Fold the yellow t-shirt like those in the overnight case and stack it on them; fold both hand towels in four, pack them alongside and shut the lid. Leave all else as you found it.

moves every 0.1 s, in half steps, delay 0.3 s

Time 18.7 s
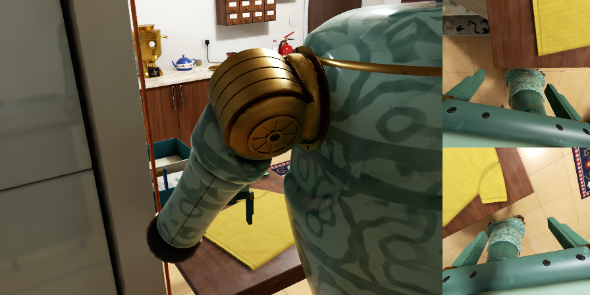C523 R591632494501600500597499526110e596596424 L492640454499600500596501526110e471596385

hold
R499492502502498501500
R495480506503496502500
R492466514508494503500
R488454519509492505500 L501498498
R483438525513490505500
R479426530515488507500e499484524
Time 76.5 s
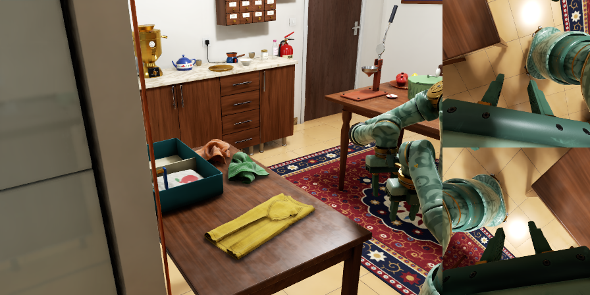C523 R620663527501599486400500498044e622637600 L621663491500599514600500501044e622631415

B496457533
B497461529
B498466526
B498471522
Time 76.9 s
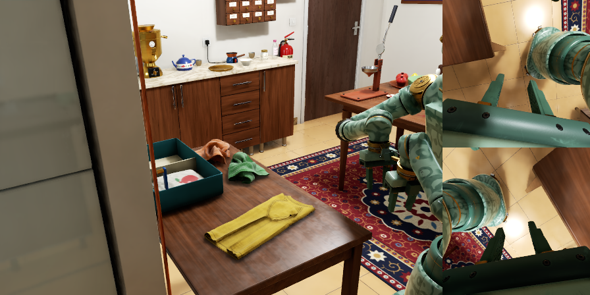C523 R619663538502599486401500487044e613637611 L624663503498599514599500513044e634631428

B498476518
B498481515
B498486511
B498492506
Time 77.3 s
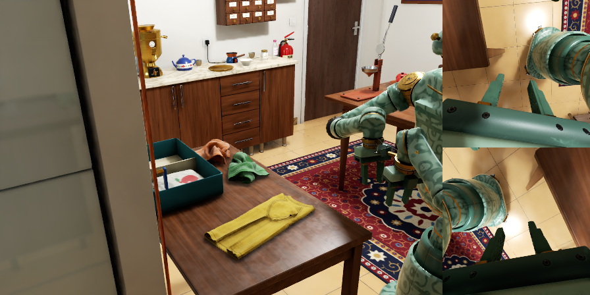C523 R618663545503599486402500480044e607637618 L625663511497599513598500520044e640631436

B499497503
B501497503
B503494505
B506489508
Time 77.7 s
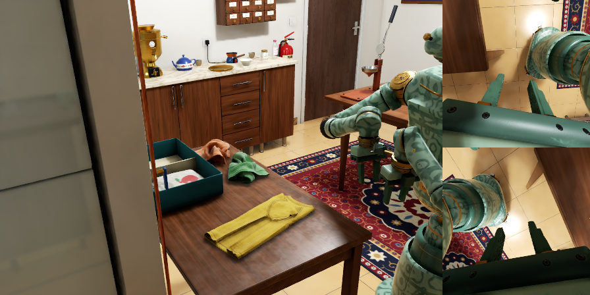C523 R617663547504599486403500478044e604637620 L625663513497599513598500522044e642631439

B509484512
B512480516
B515476519
B517473522
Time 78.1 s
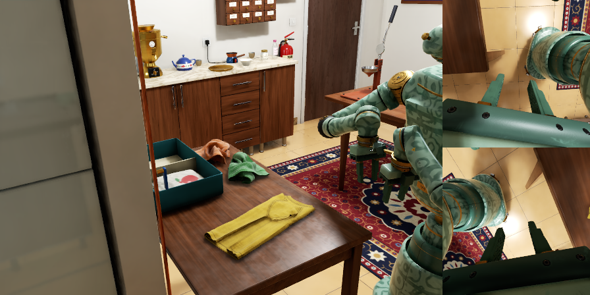C523 R614662549503599486403500475044e599637621 L623662515497599513597500524044e641631441

B520470523
B523468525
B524466527
B525464529
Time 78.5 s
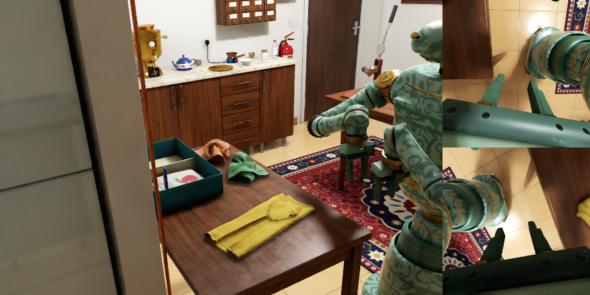C523 R604663553505599487405500469044e585637624 L615663519496599513595500530044e638631447

B526462530
B527461532
B528459533
B528458533
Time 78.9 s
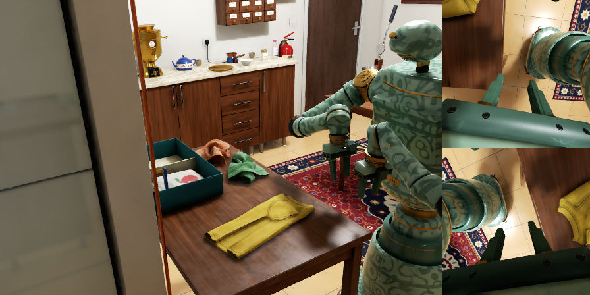C523 R590663557506599487408500461044e565637626 L604663524495599513592500539044e633631455

B527460532
B527460532
B526461531
R500500500 B525462530
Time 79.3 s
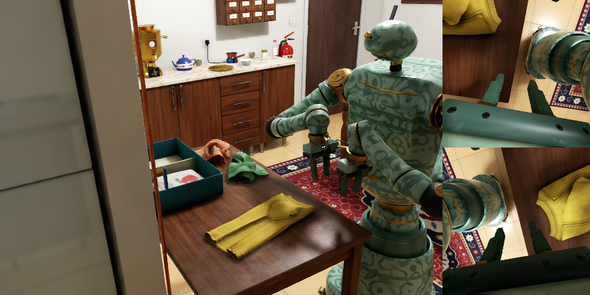C523 R573663560507599488412500452044e541637626 L591663529494599512588500548044e627631463

B524464529
B522466527
B520469525
B518472523
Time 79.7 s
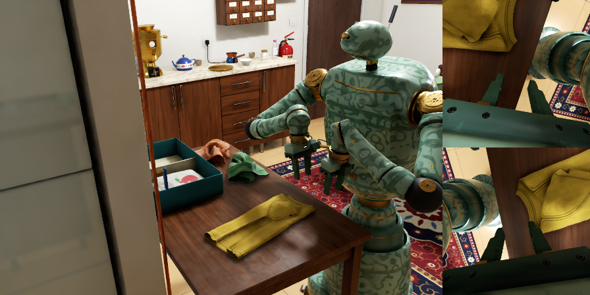C523 R558663562508599489417500444044e520637625 L578663532492599511583500556044e620631470

B517475520
B514478517
B511482514
B509486511
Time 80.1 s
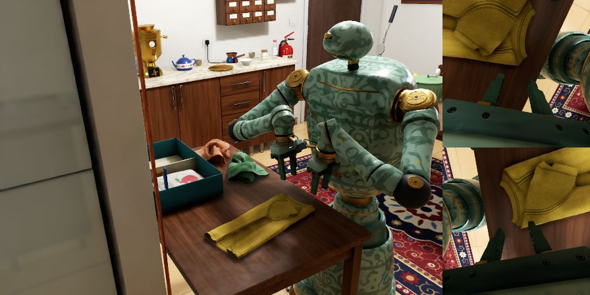C523 R547663562509599489421500438044e504637622 L568663534492599511579500561044e615631474

L503498500 B507490507
B503495504
hold
hold
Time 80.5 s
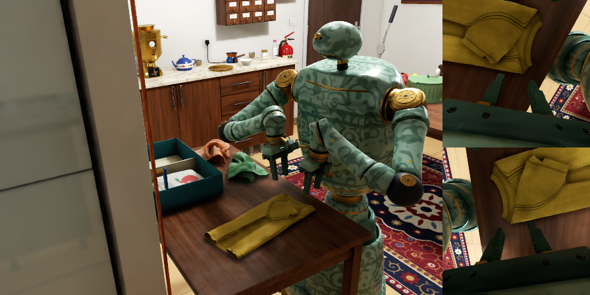C523 R540663562509599489424500435044e496637620 L563663535491599510577500564044e612631477

hold
hold
hold
hold
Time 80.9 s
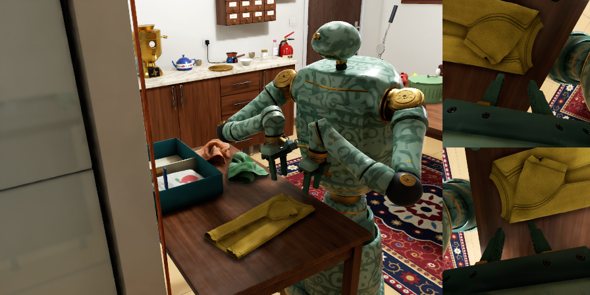C523 R540663562509599490424500435044e496637620 L563663535491599510577500564044e612631477

R503506502 L503506502
R508514503499500502503 L505514507499500502503
R512522507498500503500 L509522512498500503500
R518528509498500506500 L513528515495500503500
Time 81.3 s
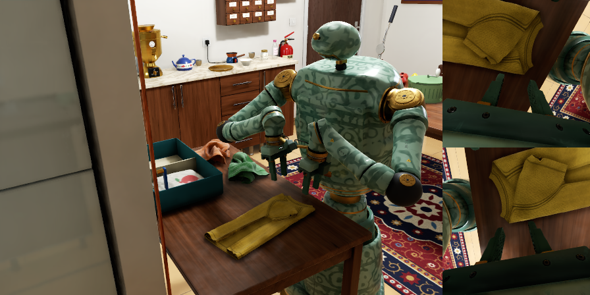C523 R541663562509599490424500435044e496638620 L563663535491599510577500564044e613632477

R521536512497500508500 L516534518495500503500
R521542512497500508503e530542516 L516542518495498503503
R520546510496500505500 L513548515496498505500
R514546508498500503500 L510546513498500503500e529546525
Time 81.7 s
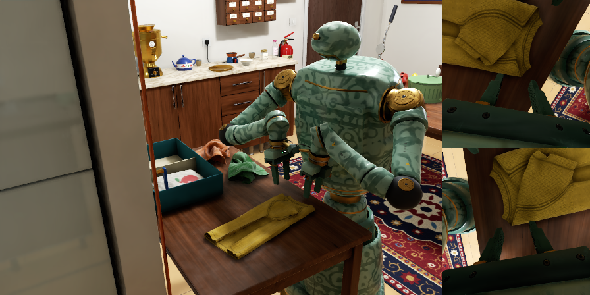C523 R544670563505599488424496435047e499643622 L566670538489599507577504564047e614637479

R508544503 L507544508
R503536500 L502536501
R500528500 L500528500
R502520501 L500520500
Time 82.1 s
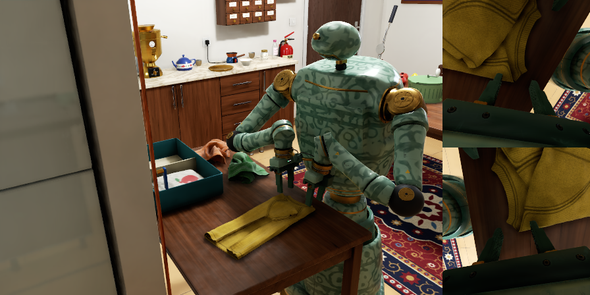C523 R547680565503599486424493435050e507653627 L568680540487599505576506565050e620646484

hold
R500502500
hold
hold
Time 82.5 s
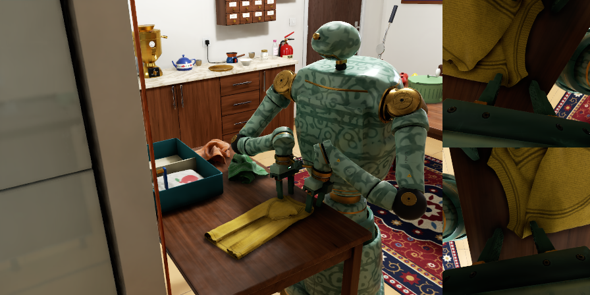C523 R547684565503599486424493435050e511656630 L568684540487599505576507564050e623649486

R495502496500500500494 L497502498500500500494
R491504493500500500488 L492504494500500500488
R492504494e507506501 L492504494
R494504495500500500491 L494504495500500500494
R494504495 L494504495
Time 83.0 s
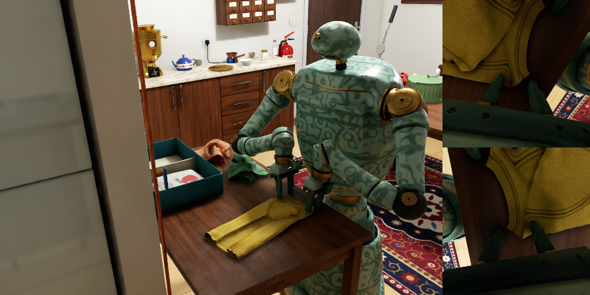C523 R546685564502599486424492435038e511656630 L567684539487599505576507564038e623649486

R495504496501500498496 L494504495501500498490
R494504495 L495504493501500498490
R494504495501502498493 L497504495501500498497
R494504495 L494504495
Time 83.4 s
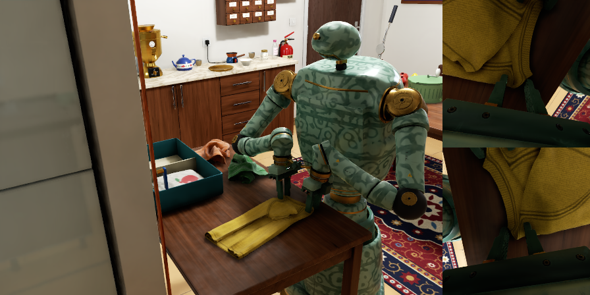C523 R545684563502599486424492435025e511656630 L566684538486599505576508564022e622648486

R495504496500500500494 L494504495500498500493
R492504494 L492506494
R494504495501500498494 L495506493501500498494
R495506496501500498494 L497506495501500498494
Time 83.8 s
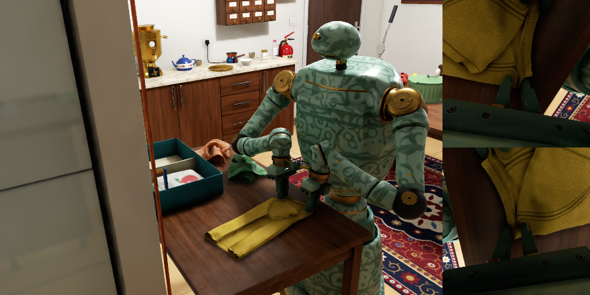C523 R544684562502599486424492435012e511656629 L565684537486599505576507565012e622648486

L498506496
R498506499
hold
R498506499502500501490 L498506499498500499490
